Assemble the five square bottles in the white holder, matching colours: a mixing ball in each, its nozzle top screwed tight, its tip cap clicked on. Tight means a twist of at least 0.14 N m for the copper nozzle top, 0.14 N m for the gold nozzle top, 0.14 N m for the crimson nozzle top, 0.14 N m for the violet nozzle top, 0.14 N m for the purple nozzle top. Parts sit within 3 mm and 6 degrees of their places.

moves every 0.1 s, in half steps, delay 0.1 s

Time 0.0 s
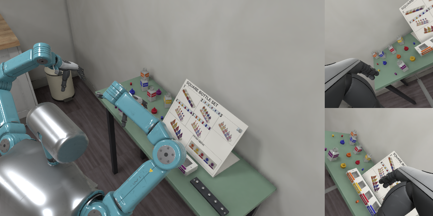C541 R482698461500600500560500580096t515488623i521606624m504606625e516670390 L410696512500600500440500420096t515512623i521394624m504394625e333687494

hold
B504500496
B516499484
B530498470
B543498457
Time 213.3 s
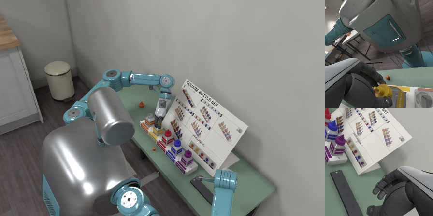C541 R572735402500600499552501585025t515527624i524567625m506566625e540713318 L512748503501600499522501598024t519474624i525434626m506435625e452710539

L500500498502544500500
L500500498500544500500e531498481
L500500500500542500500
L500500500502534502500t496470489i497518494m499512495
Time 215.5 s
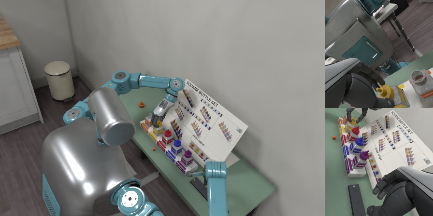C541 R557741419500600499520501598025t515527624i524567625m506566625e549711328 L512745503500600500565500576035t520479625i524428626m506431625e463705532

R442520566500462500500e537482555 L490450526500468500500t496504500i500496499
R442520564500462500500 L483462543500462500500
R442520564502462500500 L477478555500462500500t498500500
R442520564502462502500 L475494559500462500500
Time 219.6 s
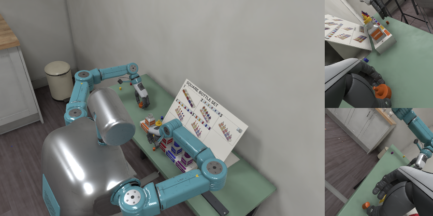C541 R507761480500600500442500581025t515527624i524567625m506566625e560709400 L487770565500600500429500570026t516473624i524432625m506432625e412718547

L502498500t502475491
L502486500500498502500t502475491i498514496m500514495
L500472498500494502500
L501456492500484500500
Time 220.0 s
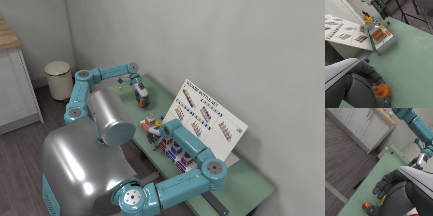C541 R507761480500600500442500581025t515527624i524567625m506566625e560709400 L487768565500600500428499569025t516472624i524432625m506432625e413718547

L504444485500474500500
L508440474500468500500e464476494
L512442464500466500500
L515446453500466500500
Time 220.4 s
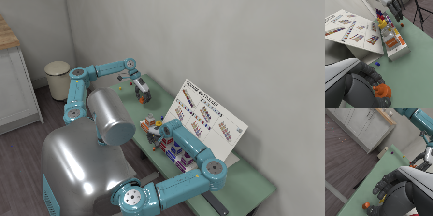C541 R507760480500600500442500581025t515527624i524567625m506566625e560709400 L488756560499600501416499554025t516472624i524432625m506433625e407714546

L516450447500466500500
L517456441500464498500
L518460438500464498500
L520464436498464500500
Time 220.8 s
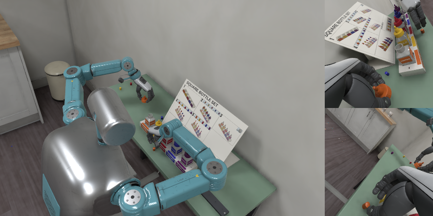C541 R507761480500600500442500581025t515527624i524567625m506566625e560709400 L492746549500600501405499530025t516472624i524432625m506433625e402711545

L519468434498464500500
L519474432498464500500
Re500498500 L519478432498464500500e518474501
L521484432498464500500
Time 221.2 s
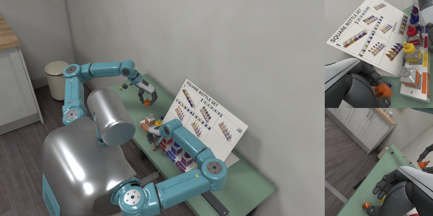C541 R507761480500600500442500581025t515527624i524567625m506566625e560709400 L496740534499600501400499504025t516472624i524432625m506433625e402708545

L521490432500466498500
L518506440500468498500
L513520455498472500500
L506526477498480500500
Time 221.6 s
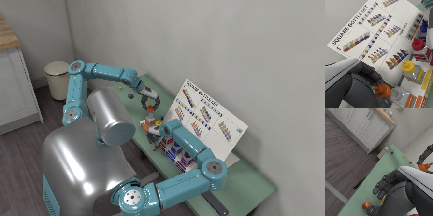C541 R507761480500600500442500581025t515527624i524567625m506566625e560709400 L500739521500600501402500480025t516472624i524432625m506433625e409703545

L503524491500490500500
L500514498500496500500
hold
hold
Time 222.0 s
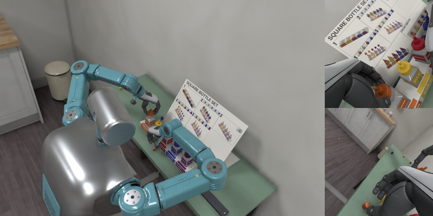C541 R507761480500600500442500581025t515527624i524567625m506566625e560709400 L500743519500600500404500473025t516472624i524432625m506433625e412703545

L500500500t501475491
L500502502
L498506502
L498508502
L498508500
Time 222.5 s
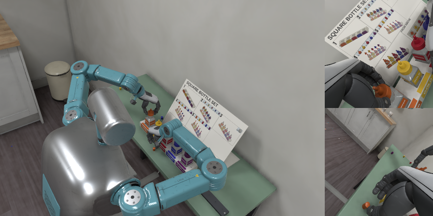C541 R507761480500600500442500581025t515527624i524567625m506566625e560709400 L500744519500600500404500473025t515472624i524432625m506432625e412703545

L500510500
L500510500
L500510500
L500510500
